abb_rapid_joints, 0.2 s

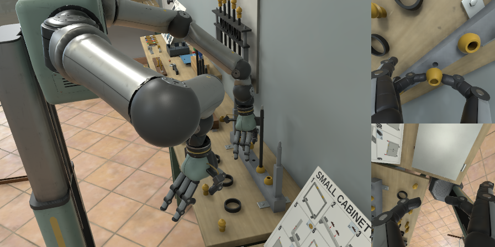R joints 81 69 -107 136 -73 -21 -48, 316 -297 998, 0 0 -100, -93 -37 0, 44, tips 0 -32 129, 23 96 135, 0 30 131, -23 102 129. L joints 73 16 -113 60 -49 1 2, 599 108 850, 7 -14 -99, 71 70 -5, 24, tips 0 23 128, 23 -78 145, 0 -18 130, -23 -77 145. Torso joints 910. Base. Camera 178 -1009 1618, 14 87 -48, 98 -20 -8
T_ROB_R: MoveAbsJ [80.8,69.2,-107.5,135.7,-73.3,-20.7,-47.9], vmax, fine, tool0;
T_ROB_R: g_MoveTo 43.7;
T_ROB_R: Set_thumb [0.0,-31.8,129.0];
T_ROB_R: Set_index [23.0,96.3,134.6];
T_ROB_R: Set_middle [0.0,29.5,130.9];
T_ROB_R: Set_ring [-23.0,102.2,129.3];
T_ROB_L: MoveAbsJ [72.6,16.3,-113.4,60.4,-48.9,1.1,2.2], vmax, fine, tool0;
T_ROB_L: g_MoveTo 24.1;
T_ROB_L: Set_thumb [0.0,23.5,128.1];
T_ROB_L: Set_index [23.0,-77.6,144.5];
T_ROB_L: Set_middle [0.0,-18.3,129.9];
T_ROB_L: Set_ring [-23.0,-77.2,144.7];
Set_torso [910.0];
Set_base [0.0,0.0,0.0];

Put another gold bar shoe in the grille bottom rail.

T_ROB_R: MoveAbsJ [80.8,69.3,-107.5,135.7,-73.3,-20.7,-48.0], vmax, fine, tool0;
T_ROB_R: g_MoveTo 44.0;
T_ROB_R: Set_thumb [0.0,-32.0,129.5];
T_ROB_R: Set_index [23.0,100.3,130.7];
T_ROB_R: Set_middle [0.0,30.1,130.7];
T_ROB_R: Set_ring [-23.0,101.8,129.9];
T_ROB_L: MoveAbsJ [71.5,17.1,-113.7,60.5,-47.7,0.6,1.5], vmax, fine, tool0;
T_ROB_L: g_MoveTo 9.7;
T_ROB_L: Set_thumb [0.0,16.9,125.5];
T_ROB_L: Set_index [23.0,-77.7,144.5];
T_ROB_L: Set_middle [0.0,-8.3,125.4];
T_ROB_L: Set_ring [-23.0,-77.2,144.6];
Set_base [0.1,-0.1,0.0];
